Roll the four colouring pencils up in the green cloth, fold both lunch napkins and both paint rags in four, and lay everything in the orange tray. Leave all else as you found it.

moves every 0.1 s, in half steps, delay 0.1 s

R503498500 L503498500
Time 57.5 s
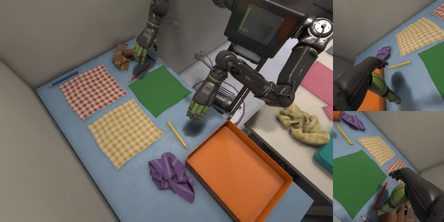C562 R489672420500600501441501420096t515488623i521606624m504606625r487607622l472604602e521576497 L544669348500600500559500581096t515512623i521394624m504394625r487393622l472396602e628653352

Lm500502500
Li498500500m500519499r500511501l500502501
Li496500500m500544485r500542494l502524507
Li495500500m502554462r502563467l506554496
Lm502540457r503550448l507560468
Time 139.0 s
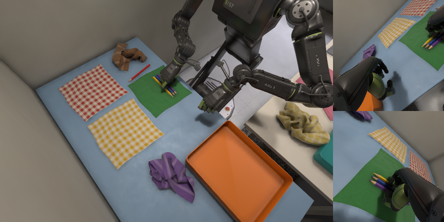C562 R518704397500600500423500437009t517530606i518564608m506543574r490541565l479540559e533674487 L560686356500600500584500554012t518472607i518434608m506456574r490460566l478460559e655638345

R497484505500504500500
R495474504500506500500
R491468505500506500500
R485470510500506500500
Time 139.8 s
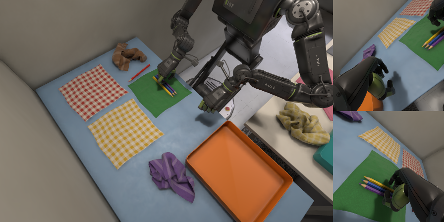C562 R513696399500600500417500445009t517530606i518564608m506543574r490540566l479539560e531673486 L560686356500600500584500554012t518472607i518434608m506456574r490460566l478460559e655638345

R479498515497532500500
R473500517497534500500
R468500521496534501500e502500496
R467500522496532501500
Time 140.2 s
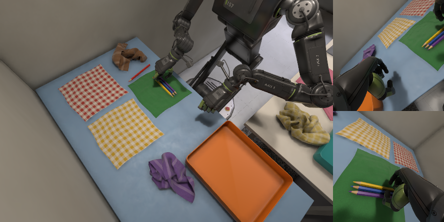C562 R508696402500600498406499466009t517530606i518564608m506543574r490540566l479539560e534674484 L560686356500600500584500554012t518472607i518434608m506456574r490460566l478460559e655638345

R467498522497532500500
R468498521497534500500
R468500521497534500500
R467500522497534500500
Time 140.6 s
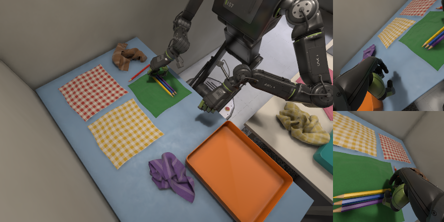C562 R501696407499600495400498491009t517530606i518564608m506543574r490540566l479539560e535674483 L560686356500600500584500554012t518472607i518434608m506456574r490460566l478460559e655638345

R467498522496532501500
R467498522496532501500
R467500522497534500500
R468500521497534500500
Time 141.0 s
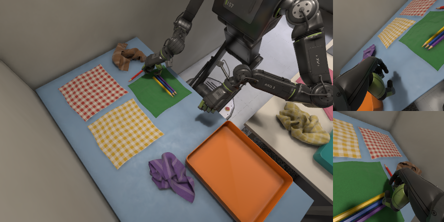C562 R493697411497600493401498516009t517530606i518564608m506543574r490540566l479539560e536674481 L560686356500600500584500554012t518472607i518434608m506456574r490460566l478460559e655638345

R467498519498532501500
R467498522498532501500e491492486
R468500521496534501500e491492486
R471500518496534501500 L500498503
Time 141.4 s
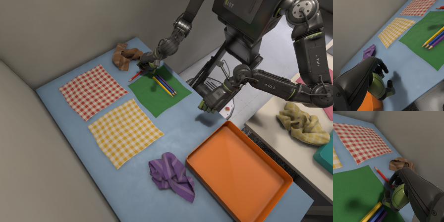C562 R486697415495600492409499541009t517530606i518564608m506543574r490540566l479539560e535673478 L560686356500600500584500554012t518472607i518434608m506456574r490460566l478460559e655638345

R477500516497532500500
R483500514497530500500
R485500510497524500500
R485504510498514501500
